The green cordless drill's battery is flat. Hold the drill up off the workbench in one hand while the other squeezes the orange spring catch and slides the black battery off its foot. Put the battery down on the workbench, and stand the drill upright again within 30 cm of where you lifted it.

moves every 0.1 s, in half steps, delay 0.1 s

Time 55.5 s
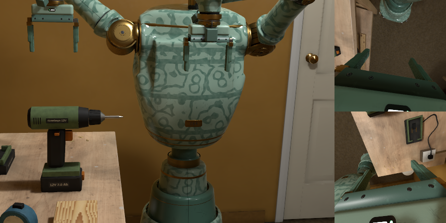C515 R424542587500600500401500485110e406487657 L532553588500600500599500514110e603493605

hold
R501504498498500499500
R503510490492500500500
R506524479484500498500
R509538467476500498500
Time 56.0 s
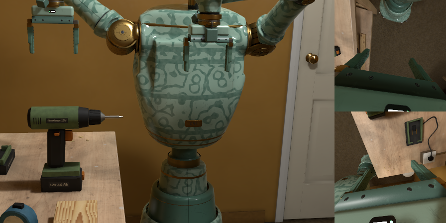C515 R424543586500600498401500485110e405488657 L532553588500600500599500514110e603493605

R509548457468498498500
R511552449462498496500
R514554448460498496500
R516554448460498496500
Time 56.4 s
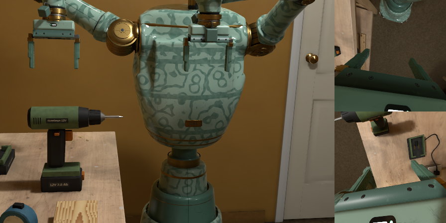C515 R426554576503596474401499485110e397499657 L532553588500600500599500514110e603494605

R515552450460498496500
R513550450462500496500
R513550450462500496500
R513552450459498498500e485546496
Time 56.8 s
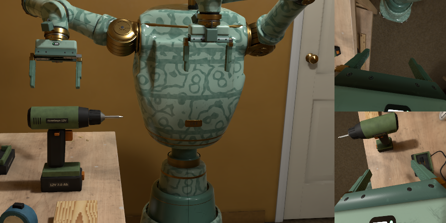C515 R429565565506586449401498485110e392511657 L532553588500600500599500514110e603494605

R513550452459498498500
R514550454460498496500
R514550454460498496500
R514550454460498496500
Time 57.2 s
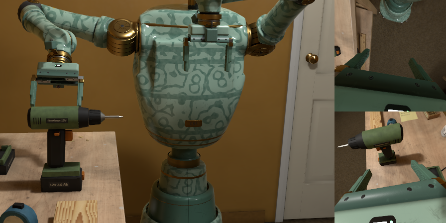C515 R431576554509568427401496485110e389520655 L532553588500600500599500514110e603494605

R514550456462498496500
R512548460464498497500
R510538468471500499500
R507524479480500499500
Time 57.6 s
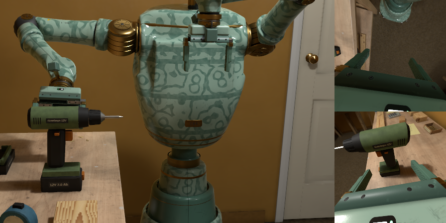C515 R433585546511548413401495485110e387532648 L532553588500600500599500514110e603494605

R505512489488500499500 L501498502
hold
hold
R499500502
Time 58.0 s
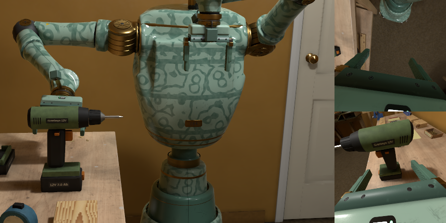C515 R435588543511539409401495486110e387536644 L532553588500600500599500514110e603493605

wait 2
R499500496
R502504486
R503510472
R505516458500500500460
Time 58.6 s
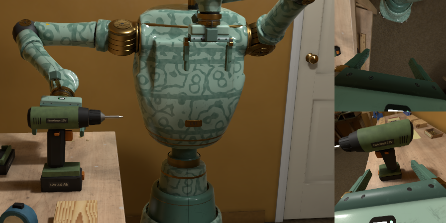C515 R435588542511539409401495486110e387536643 L532553588500600500599500514110e603493605

R507518448
R508520444
R507520450
R504516460
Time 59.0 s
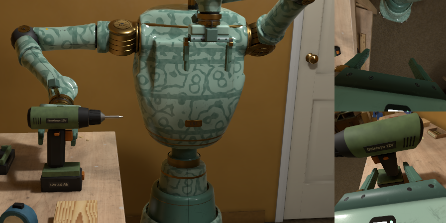C515 R436592531512539409401495485070e389541633 L532553588500600500599500514110e603493605

R503510472
R502506484
R502504492
R501500498
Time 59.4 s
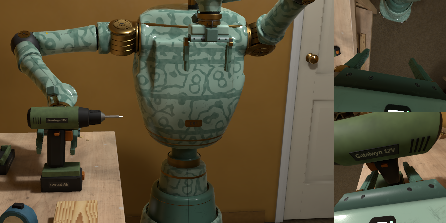C515 R437595524511539409401495486070e391544628 L532553588500600500599500514110e603493605

hold
hold
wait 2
R500500500500498500460
R500500500500498500460
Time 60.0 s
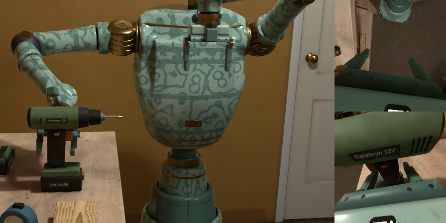C515 R437595524511539409401495486070e391544627 L532553588500600500599500514110e603493605

R499498502500500500460
R499498502500500500490
R501498502500500500490
R501498502500500500490
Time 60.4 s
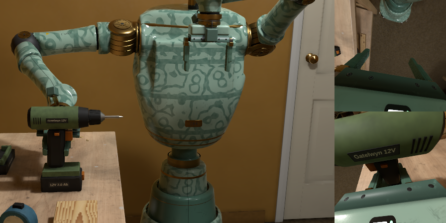C515 R437595524511539409401495486040e391544627 L532553588500600500599500514110e603493605

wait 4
R499488502 L496502501501496502500
R501476502 L487506501505492505500
R501452502500498500500 L475512502512486511500
R504432507497494497500 L466518504516482517500
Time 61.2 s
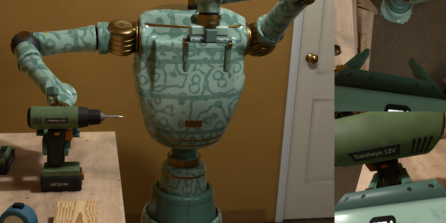C515 R437595524511540409401494485040e391544628 L531554588499600501599501516110e603494605

R510432523497484497500 L460520502518478519500
R517446538499476498500 L456522503519476522500
R521462547499468498500 L454522502519474522500
R523472554499464498500 L456522501519476522500
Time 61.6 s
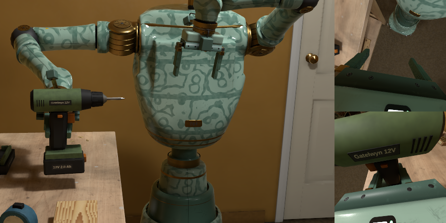C515 R439584528521540411403494475040e389539635 L522558588484598513594511532110e601500600

R521478553499464498500 L459520500518478519500
R519478553501466498500 L461518500518478519500
R517480548499470498500 L463514501516480519500
R516480541499474498500 L467514500514482516500
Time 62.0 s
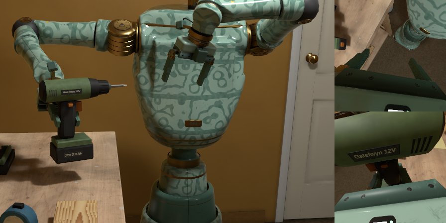C515 R443580539543540419413494451040e388533643 L513563587468592522585518549110e601508597

R517480539501474496500 L471514501513482514500
R519482546503470497500e514434495 L467514500514480516500
R521482555502466499500e516438496 L461516498516478519500e504548486
R524480560501462498500e516444496 L457518499517476521500e503564482
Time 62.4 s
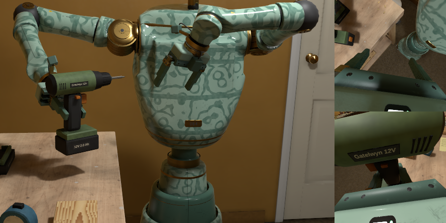C515 R446577547559539429425494434040e389521645 L506566587455585527576521562110e600514594

R523478562502460499500e516452496 L455518499519476522500e502566486
R521478563502462499500e516462496 L455518497519476522500
R519480563502462499500e514468495 L455518497519474522500
R521480563503462497500e512474495 L455520497519474522500
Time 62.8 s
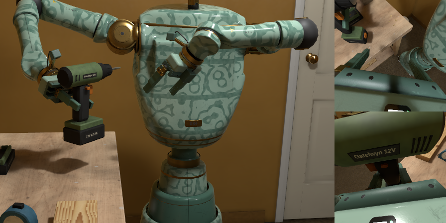C515 R451574559576539449447493416040e392510645 L497570585438573529560521577110e600527591

R521480563504460499500 L455518497519474522500
R519480563504462499500 L456518495519474522500
R517480560504464499500 L458518495519474522500
R514482549503470497500 L456518495519476522500
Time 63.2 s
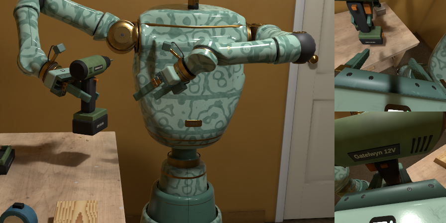C515 R455571572587540472472493404040e394505644 L487574584423559525542516589110e599536590

R509488535503480497500 L456516495519476522500
R503492519502488499500 L456518493519474522500
L458518493519474522500
R501494504 L456518495516480519500
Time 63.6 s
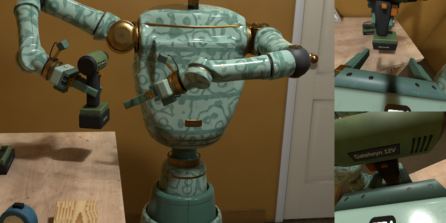C515 R457569579591539486488493401040e395504644 L479577583413545519526509596110e596546590

L453518498511484513500
L458514502506490508500
L470508505
L484504504
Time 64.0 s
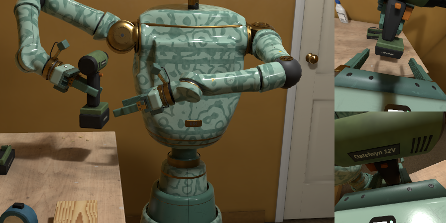C515 R457569579591540487489494401040e395504644 L468582581406533511512500599110e590554591

hold
hold
hold
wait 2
R503492503
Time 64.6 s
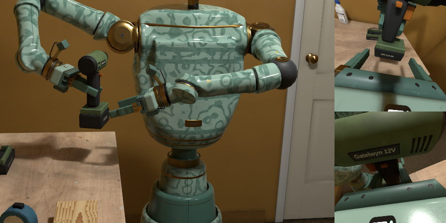C515 R457569579591540487489494401040e395504644 L466582582406533511511500599110e588554591

hold
R501492504502500499500
L501498504
hold
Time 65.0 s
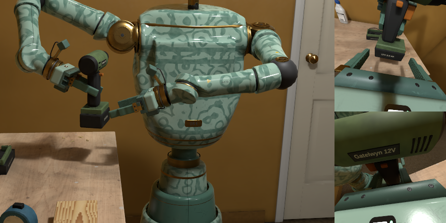C515 R457569580591539488489495401040e395504644 L466582582406533511511500599110e588554591

L501498502
L499498502
L495500503
L488502505
L484504504
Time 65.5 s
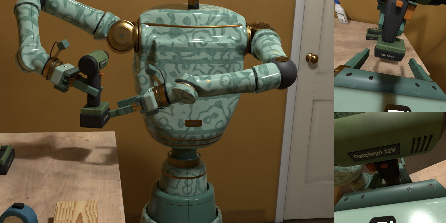C515 R457569580591539488489494401040e395504644 L465582582406533511512500599110e588554591

L483504504
L482504506
L480506507
L478506507
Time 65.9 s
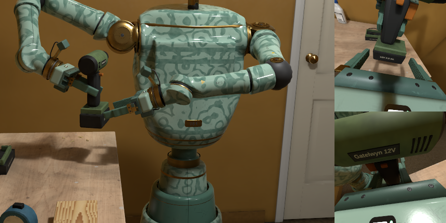C515 R457569580591539488489494401040e395504644 L462584583406533511512500599110e584555591

L478506507
L478506507
L478506507
L478506505
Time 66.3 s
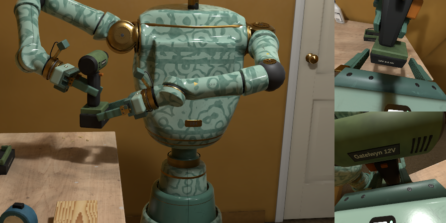C515 R457569580591540488489494401040e395504644 L457585584406533511512500599110e579556591

L478506505
L476506504
L477506502
L481506503
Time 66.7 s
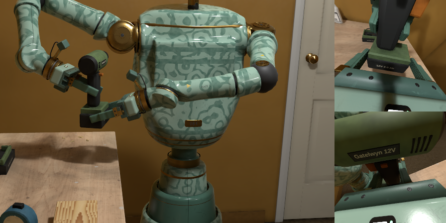C515 R457569580591540488489494401040e395504644 L452587584406533511512500599110e574558593

L487504501
L491502502
hold
hold
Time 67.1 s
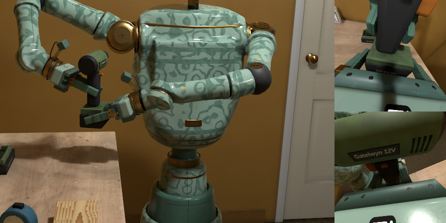C515 R457569580591539488489494401040e395504644 L448588584406533511512500599110e570559594

hold
L501498502500498500460
L501498502500498500460
L501498502499500502460
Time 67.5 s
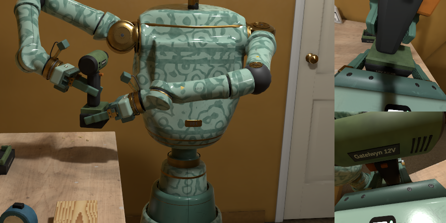C515 R457569580591539488489494401040e395504644 L448588584406533510511500599101e570559594

L501498502499500502490
L501498502500500500490
L501498502500500500490
L501498502
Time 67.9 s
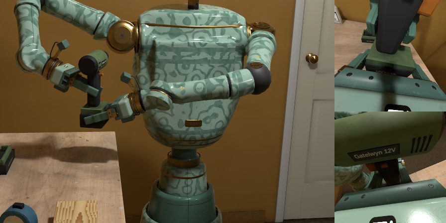C515 R457569580591540488489495401040e395504644 L448588584406533510511500599101e570559594

hold
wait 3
L501502502
L501506502
L501516502
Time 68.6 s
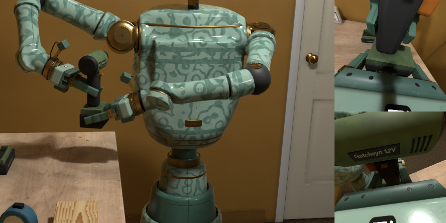C515 R457569580591540488489495401040e395504644 L448588584406532510511500599101e570559594

L503526503
L503540503
L502542501
L499554502
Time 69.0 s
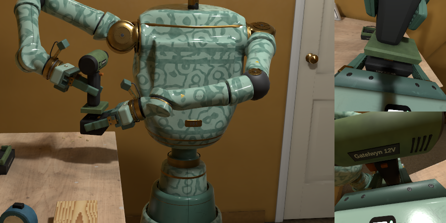C515 R457569580591539488489495401040e395504644 L448594584406532511511500599101e570564595

L500568500
L500568500
L500560500
L499542502
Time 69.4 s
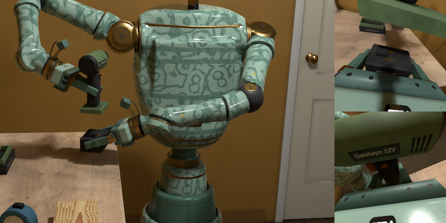C515 R457569580591539488489495401040e395504644 L448607584406532511511500599101e567576601

L501524502
L502508501
hold
hold
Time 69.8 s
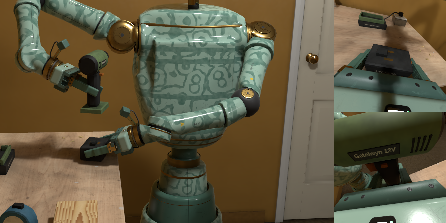C515 R457569580591539488489495401040e395504644 L448613584406533510511500599101e566580605

L501496502
hold
L501502502
L502506501
L501508502
L501508502
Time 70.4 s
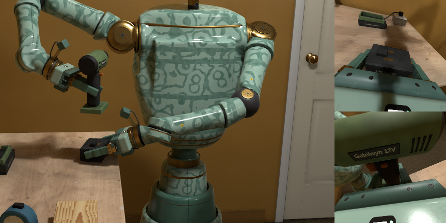C515 R457569580591539488489495401040e395504644 L448614584406533510511500599101e565581605

L501510502
L502512501500502500500
R499494502500500500500 L502498501502500501500
R498494499 L502498501502500501500
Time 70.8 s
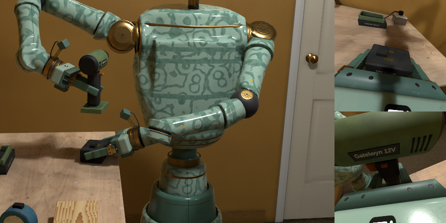C515 R457569580591539488489494401040e395504644 L448615584406533510511501599101e565582606

hold
R501494502
hold
hold
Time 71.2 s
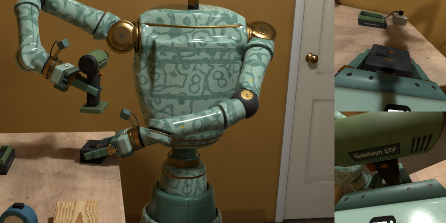C515 R457568580591540487489494401040e395504644 L448615584406533510511501599101e565582606

hold
L501498502502500501510
hold
L502498501
hold
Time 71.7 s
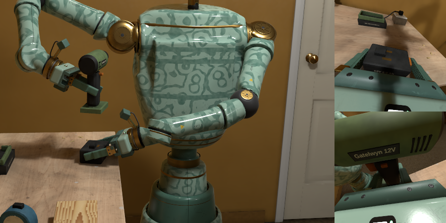C515 R457569580591540487489494401040e395504644 L448615584406533510511500599110e565582606

R500496500 L504498501
R497506487502506499500 L513494499
R495518470502512499500 L525490498
R491536446500522500500 L545484495
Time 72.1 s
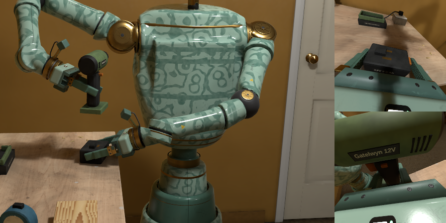C515 R457569578591540486487494401040e395504643 L449615584406532510511500599110e566582606

R490550427500530500500 L562478493
R487558414500534500500 L577472491
R486560412500536500500 L581468492
R484562409498536499500 L578464493
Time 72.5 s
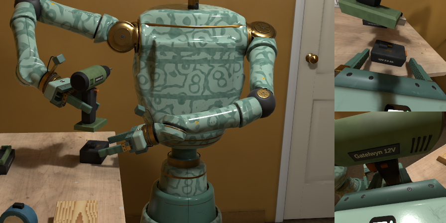C515 R455580564587540470469495405040e391515638 L460611582406533510511500599110e579579601

R485560414498536499500 L567462495
R486558426498530499500 L549470496
R488554443498524499500 L532478498
R493548465501516498500
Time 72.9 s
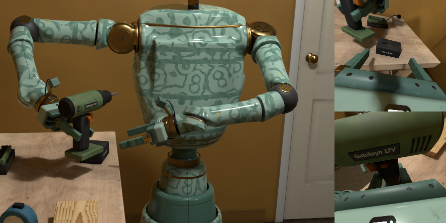C515 R452592548577540451449495414040e389535633 L473605580406533510511500599110e594575599

R498540485501508498500
R501526496
R502516501 L501498502
hold
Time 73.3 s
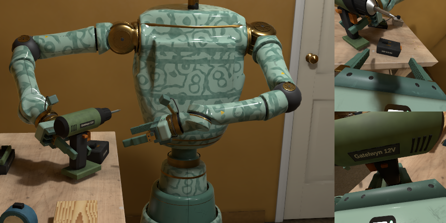C515 R450603541573540444441495420040e390548634 L476603580406532510511500599110e595574599

hold
R499494502
hold
hold
R499498502 L501498502
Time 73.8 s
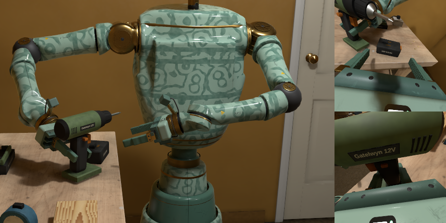C515 R450604541573540444441494420040e390550633 L476603580406532511511500599110e595574599

R499502502
R501506502
R501506502
R501506502
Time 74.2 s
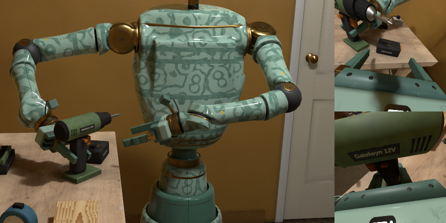C515 R450605541573540444441494420040e390551633 L476603580406532511511500599110e595574599

R499494502
R501494502
hold
hold
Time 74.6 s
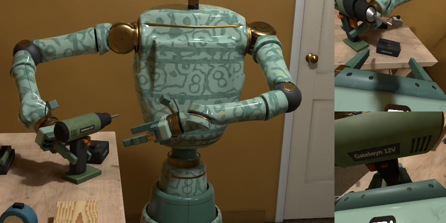C515 R450605541573539444441494420040e390551633 L476603580406532511511500599110e595574599

hold
R499494502501500498500
hold
hold
R501498502500500500540
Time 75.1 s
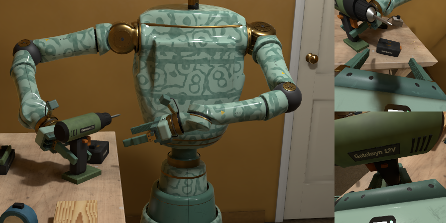C515 R450605541573539444441494420040e390551633 L476603580406532511511500599110e595574599

R501498502500500500540
R501500502500500500540
R499502502500500500511
hold
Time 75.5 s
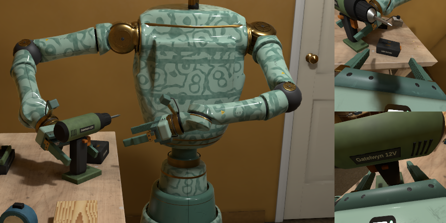C515 R451605541573539443441494420089e390551633 L476603580406532511511500599110e595574599

R494496507
R486492513
R474484522
R463478530
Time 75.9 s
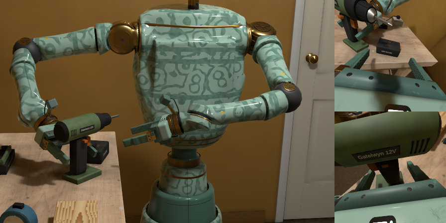C515 R449605542573539443441494420090e390549634 L476603580406532511511500599110e595574599

R455472538
R446466542
R439464544
R443466543
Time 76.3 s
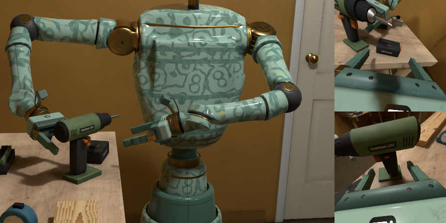C515 R442601548573540444441494420090e390528632 L476603580406532511511500599110e595574599

R458474535
R474484522501500498500
R487492509
R495496503
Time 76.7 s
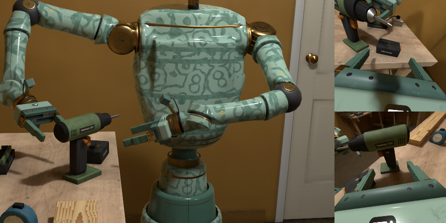C515 R432595556572540443441494420090e392517634 L476603580406532511511500599110e595574599

hold
hold
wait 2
R500500500
hold
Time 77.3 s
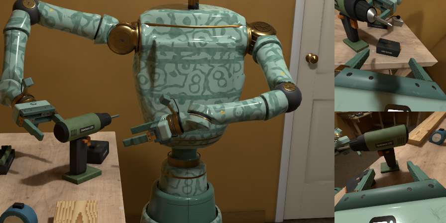C515 R430594557573539444441494420090e392517634 L476603580406532511511500599110e595574599

hold
R502500501
hold
hold
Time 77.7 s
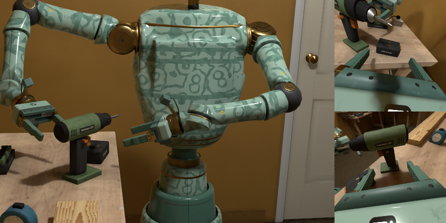C515 R430595556573539444441494420090e392517634 L476603580406532511511500599110e595574599

hold
hold
hold
hold
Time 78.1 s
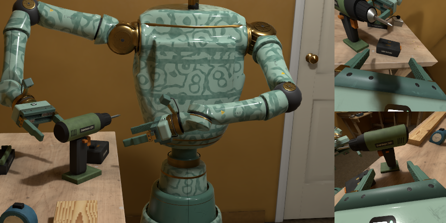C515 R431595556573539444441495420090e392517634 L476603580406532511511500599110e595574599

done
